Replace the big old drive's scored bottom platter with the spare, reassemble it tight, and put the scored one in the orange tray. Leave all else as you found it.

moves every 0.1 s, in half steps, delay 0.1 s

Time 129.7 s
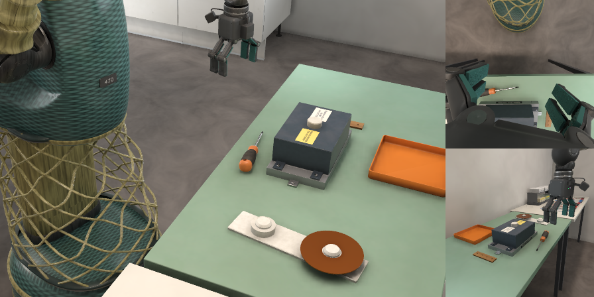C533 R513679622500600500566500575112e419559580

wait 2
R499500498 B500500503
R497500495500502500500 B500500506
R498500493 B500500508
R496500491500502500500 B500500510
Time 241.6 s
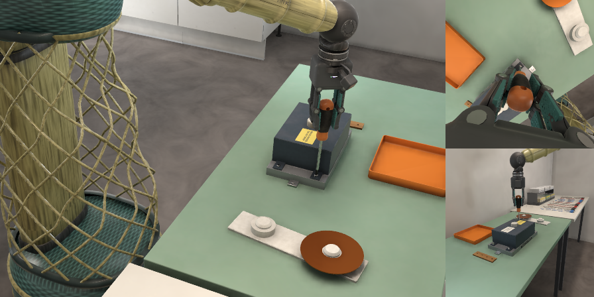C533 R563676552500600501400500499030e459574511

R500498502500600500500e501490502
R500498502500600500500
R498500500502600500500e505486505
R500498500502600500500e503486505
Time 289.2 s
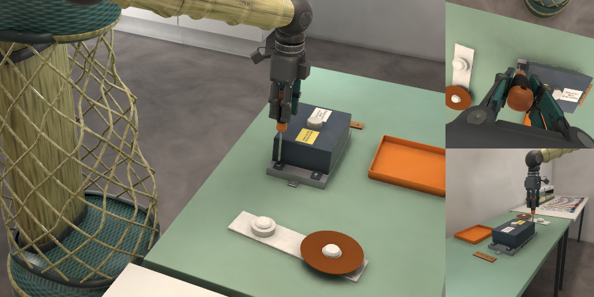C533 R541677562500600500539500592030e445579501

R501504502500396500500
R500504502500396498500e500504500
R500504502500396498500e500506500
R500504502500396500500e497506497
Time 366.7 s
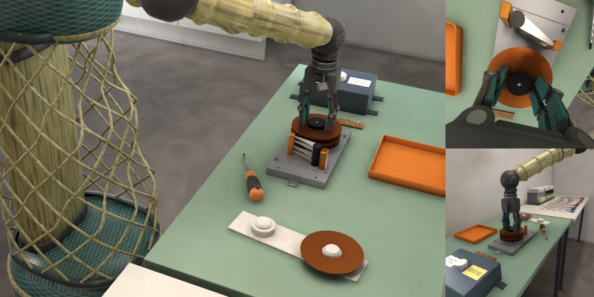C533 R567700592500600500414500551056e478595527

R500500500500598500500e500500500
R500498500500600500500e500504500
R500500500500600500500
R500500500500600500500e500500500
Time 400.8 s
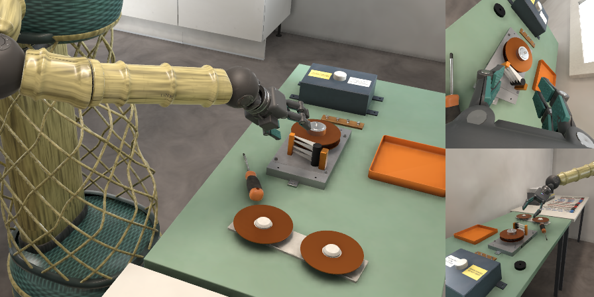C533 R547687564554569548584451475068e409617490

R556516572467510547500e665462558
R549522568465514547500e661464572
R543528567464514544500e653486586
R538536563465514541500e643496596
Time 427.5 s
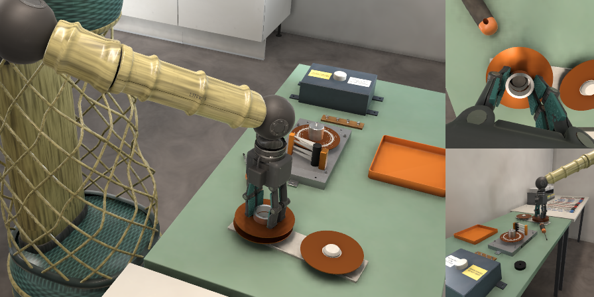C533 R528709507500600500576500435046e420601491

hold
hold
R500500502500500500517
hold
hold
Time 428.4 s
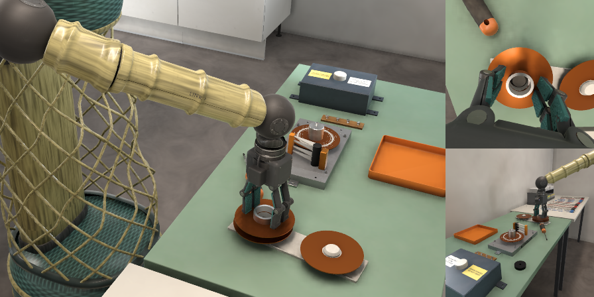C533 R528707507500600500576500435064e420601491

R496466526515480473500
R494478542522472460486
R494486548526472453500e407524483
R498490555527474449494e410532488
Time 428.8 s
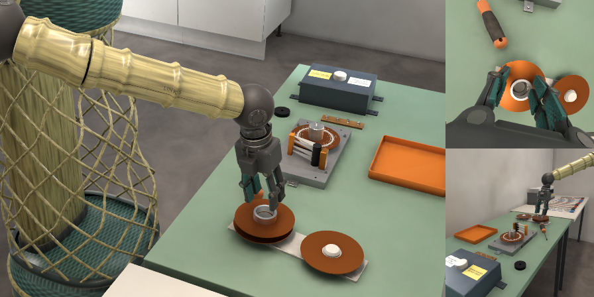C533 R528701514521597513583489446048e408599488

R499494562528478447500e417536493
R499494568528482447494e426538498
R498496574528486447500
R500498574525492451494
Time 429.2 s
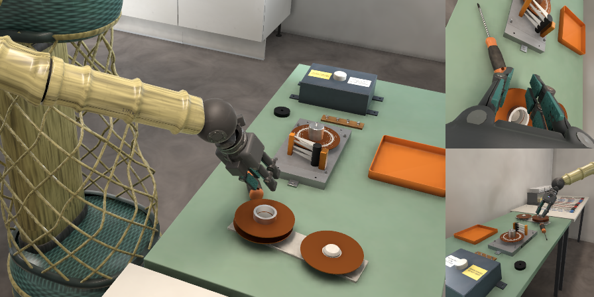C533 R527700528551578536583467455035e391606486

R502500566519500457500e468532504
R502500565516504463500e478536507
R504500565510508468493e481546510
R506504566505512470500e485550511
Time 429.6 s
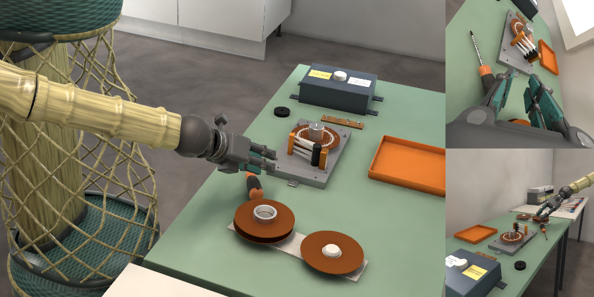C533 R528700542571554545570450450026e383614487

R507504570504514470495e492560515
R509506570501516473500e507552514
R511508571496518476495e529532509
R516510574489522479500e558518508
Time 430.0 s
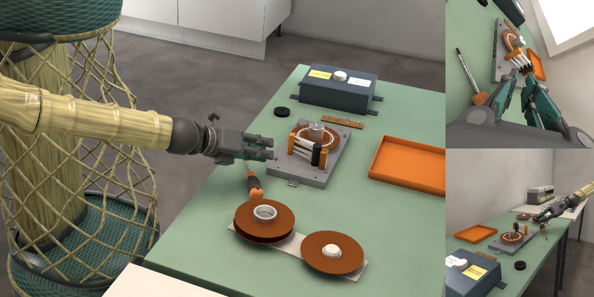C533 R530701556585538537552437442014e383624489

R518512583481528479500e579528516
R522516584472532479500
R522522584466532481500
R526522585457532483500
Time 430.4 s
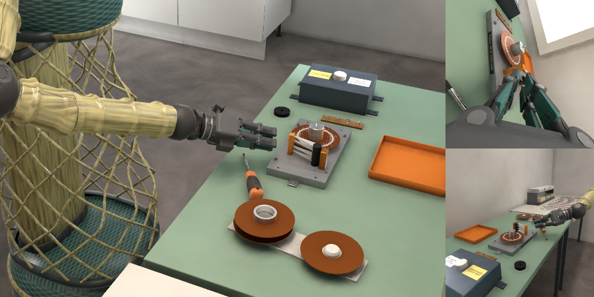C533 R534704574595527512529421446012e398631493

R531524582450534485500
R535524581446532486500
R533524581443530488500e610590594
R528520567451524490500e587576588
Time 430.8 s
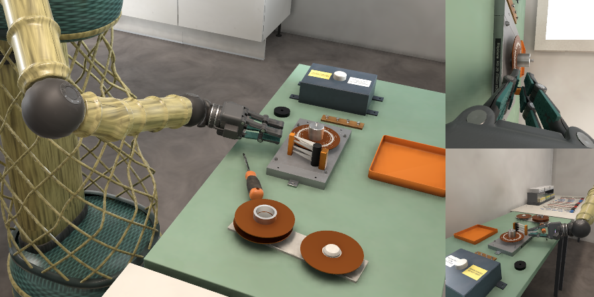C533 R541709591597515482511404475012e423648507

R520516551463516493500e563552568
R513508528478510497500
R505502512492504498500
hold
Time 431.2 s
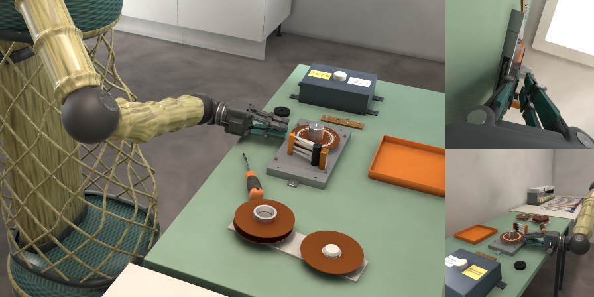C533 R545712600595505469505400498012e437659521

R500500502500500500500
hold
R504504499
R509508498500500502500
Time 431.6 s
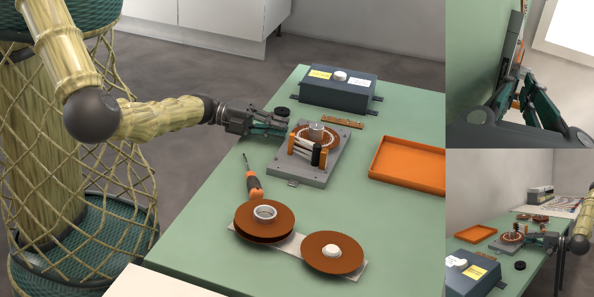C533 R545712600595505469505400498012e438660521

R511508497
R514504495
R516502494
R518500494
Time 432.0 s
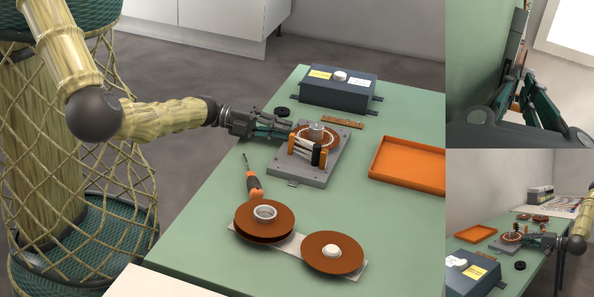C533 R547713599595506469505400498012e439660522

R520498495
R520498495
R518500494
R509502496
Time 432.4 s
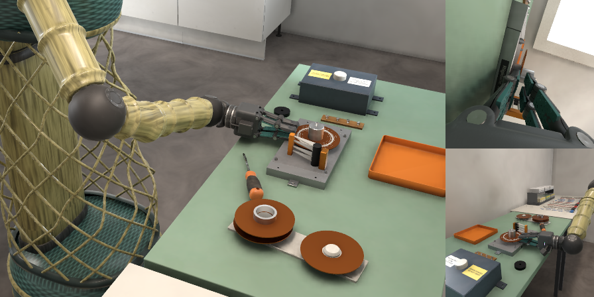C533 R551713598595506468506400498012e441659522

hold
hold
R500502500500500500488
hold
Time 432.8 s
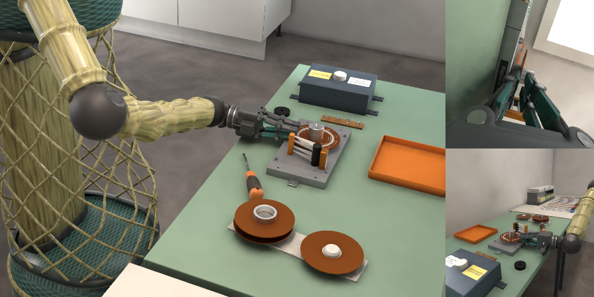C533 R552713598595506468506400498012e441658522

hold
hold
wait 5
R498500500
hold
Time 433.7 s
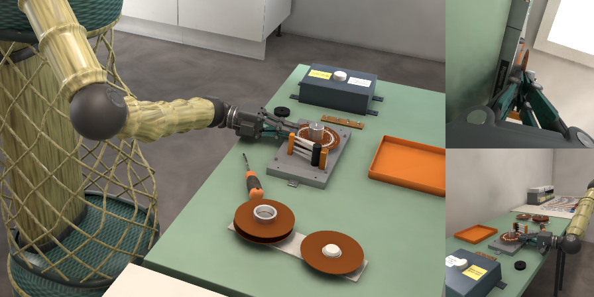C533 R552713597595506469506400498001e441658522

R500498500
hold
hold
R500498500
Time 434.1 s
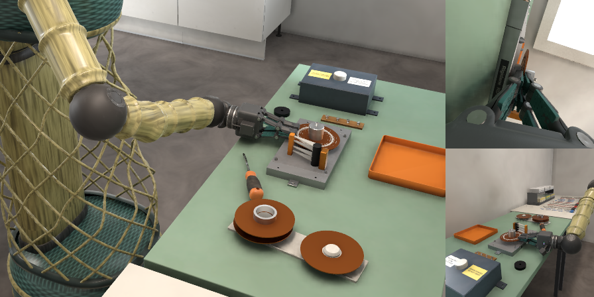C533 R552713597595506469506400498001e441658522

R500494500
R500490500
R500488500
R500488500
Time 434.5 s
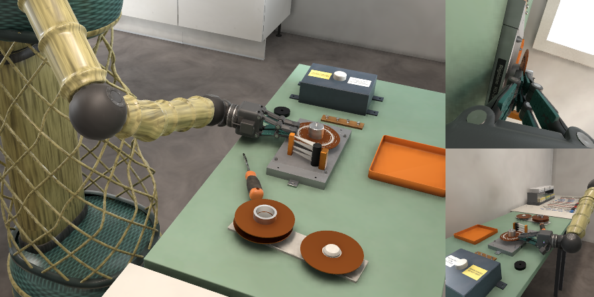C533 R552712597595506469506400498001e441658522

R500488500
R500488500e495500497
R500488500
R500488500
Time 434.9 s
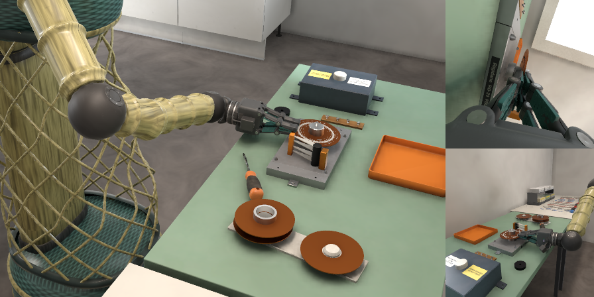C533 R552709597595506469506400498001e441657521

R500488500
R500490500
R500488500
R500488500
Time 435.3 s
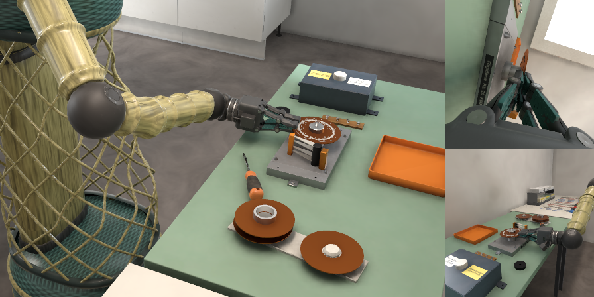C533 R552707597595506469506400498001e441656520

R500488500
R500488500
R500488500
R500492500
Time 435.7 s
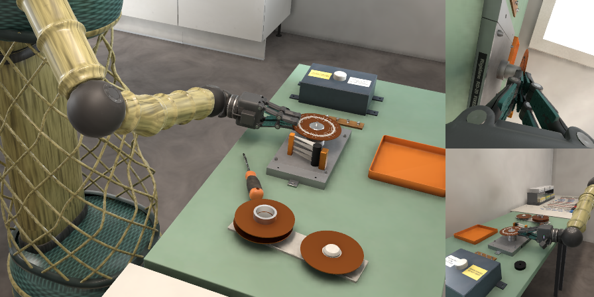C533 R552704597595506469506400498001e441655520

hold
hold
R500498502
R500484502
R504466499500498500500
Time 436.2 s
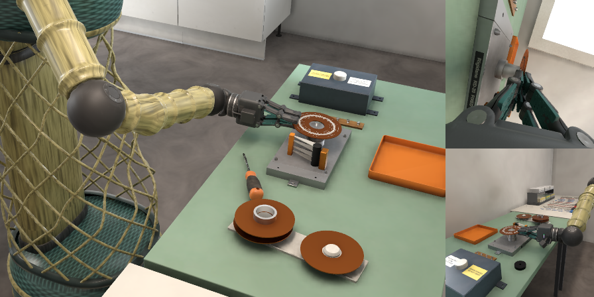C533 R552703597595506468506400498001e441654519

R525454492501494504500
R550452484502490507500e508456477
R577466474505486514500e514448479
R597480467506486518500e526444486
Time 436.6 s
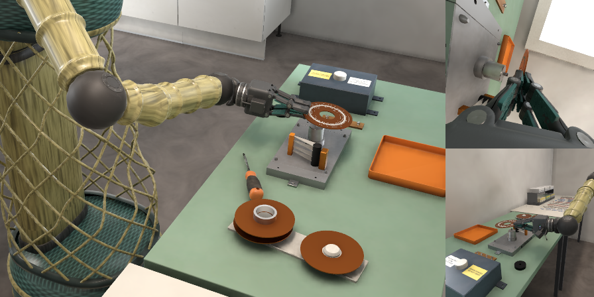C533 R559694595596510474510401497001e442648516

R606492465505490520500e538448497
R607506467505494522500e547456510
R607514469505500522500e556464523
R607520469505504522500e562472532
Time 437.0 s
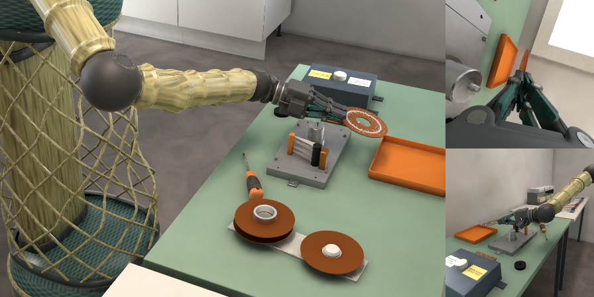C533 R582694587595525480525403494001e450637515

R607524469505510522500e567480544
R604526471505516520500
R597524475505520520500
R588520479504522517500
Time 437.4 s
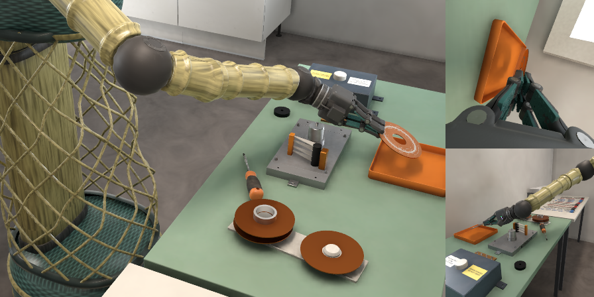C533 R605700580588540473538408488001e465633524

R566514486503518513500
R541510492502512509500e533504541
R520502495
R505500497500502500500
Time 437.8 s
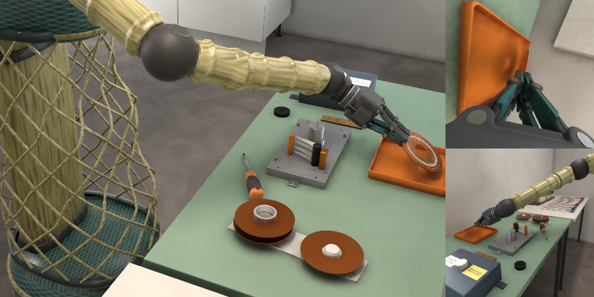C533 R618702577580548465544412481001e477631536

R500500500
hold
hold
hold
